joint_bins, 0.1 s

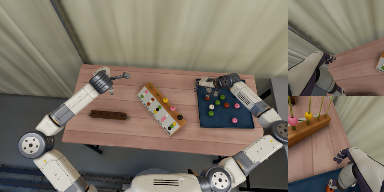R joints 91 77 -101 91 110 -53 -26, 525 -418 88, -14 6 -99, 83 56 -9, 54, tips 15 12 124, 23 82 126, 6 82 126, -10 40 66, -21 39 59. L joints 109 31 -90 93 -106 82 -116, 615 91 306, 0 0 -100, -100 0 0, 96, tips 15 12 123, 21 -106 124, 4 -106 125, -13 -107 122, -28 -104 102. Torso joints 646. Base. Camera 128 25 1151, 40 -9 -91, -25 -97 -2

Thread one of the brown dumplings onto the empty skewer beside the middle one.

124 131 128 123 133 129 119 145 128 128 128 128 128 128 128 128 128 128 128 128 128 128 128 128 128 128 128 128 128 128 255 128 128 128 128 128 128 128 128 128 128 128 128 128 128 128 128 128 128 128
